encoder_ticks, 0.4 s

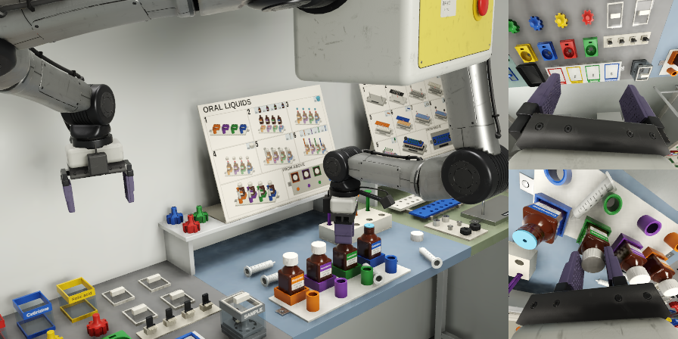R joints -19 -4 10 108 0 -88 145, 264 -275 955, 0 0 -100, -41 91 0, 34. L joints 80 46 -110 105 74 -66 36, 472 231 1159, 0 0 -100, -47 -88 0, 94. Torso joints 677. Base. Camera -389 795 1486, 63 -73 -28, -77 -64 -5
1828,2001,2166,3272,2046,1051,3693,34,2955,2567,793,3244,2894,1302,2460,94,677,0,0,2048

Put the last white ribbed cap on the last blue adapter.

1829,1997,2169,3272,2044,1052,3699,46,2955,2567,793,3244,2894,1302,2460,94,677,0,0,2048
